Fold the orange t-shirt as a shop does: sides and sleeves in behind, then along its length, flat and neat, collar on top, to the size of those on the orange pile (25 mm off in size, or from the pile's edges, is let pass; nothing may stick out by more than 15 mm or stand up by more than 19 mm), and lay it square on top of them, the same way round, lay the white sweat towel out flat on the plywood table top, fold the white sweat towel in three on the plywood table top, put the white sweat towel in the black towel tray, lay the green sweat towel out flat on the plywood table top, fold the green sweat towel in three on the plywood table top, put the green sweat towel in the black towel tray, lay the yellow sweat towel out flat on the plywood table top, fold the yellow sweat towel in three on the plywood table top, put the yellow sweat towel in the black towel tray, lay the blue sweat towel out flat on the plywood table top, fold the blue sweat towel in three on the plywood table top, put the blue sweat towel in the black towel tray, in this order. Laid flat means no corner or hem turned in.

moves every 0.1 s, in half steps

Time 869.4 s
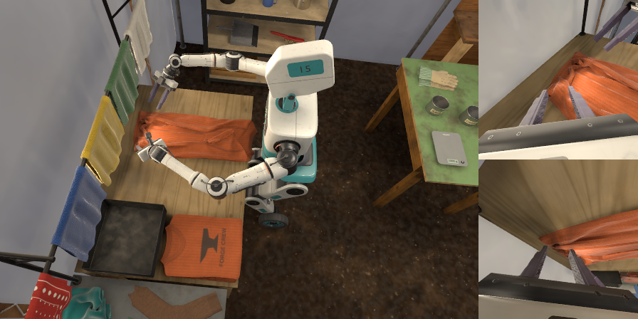C563 R402859506454569444577500436056e508816552 L397859446451567556576500565054e495813371

hold
hold
hold
R490502497497504499506 L496502501502498499500
R482504492496508500513 L490504502504498499506
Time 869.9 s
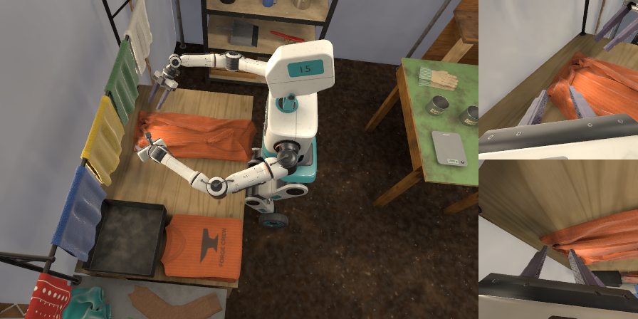C563 R402860506454569444576499436056e507816551 L397859447451567556575500566057e495813371

R477506490496512500500 L487508501506498498500
R475508491494514500509 L486508502506496498505
R475510491493516499500 L486512503505496496500
R475514491493518499509 L484514504507496495504
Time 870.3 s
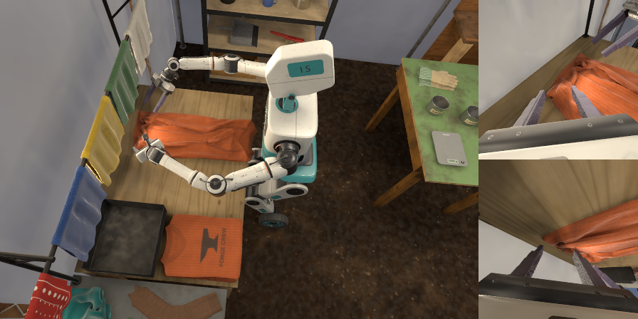C563 R396861504449567446570495428077e506817547 L393861447451566558574496567068e494815375

R477516490491518499500 L486516503507496497500
R482520492492516501500 L488518503506496498500
R486520493496510500500 L490520506504496499500
R489522494 L491524506
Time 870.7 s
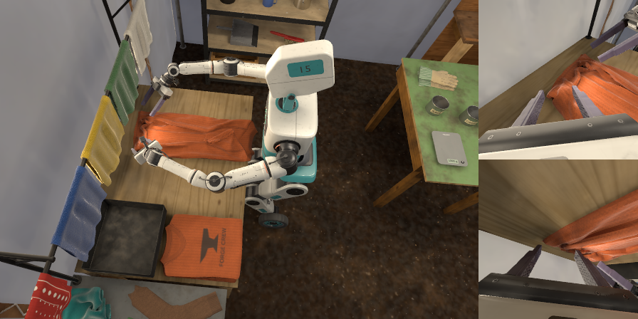C563 R392865502443565449561491421086e505820544 L391865448451564559572491569072e493817379

R490522496 L493526505
R493524494 L495524504
R497524497 L496522506
R499520498 L498520505
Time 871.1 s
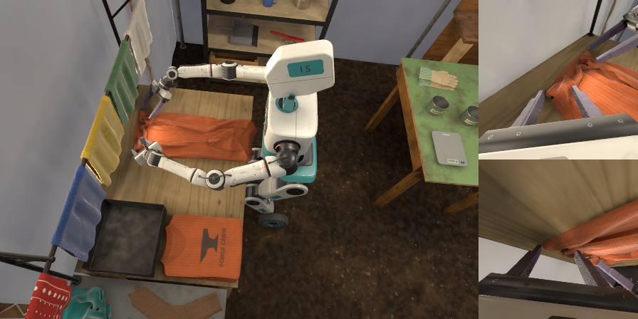C563 R391870501443564449561491421086e504820539 L390870449451564559572491569072e493820383

R499512498 L499512503
hold
hold
hold
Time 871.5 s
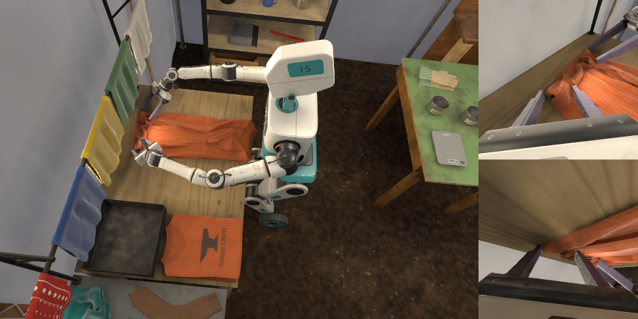C563 R391872501443564449561491421086e504821538 L390872450451564559572491569072e493820384

L498500501
hold
R499502498 L497502503
L497504503
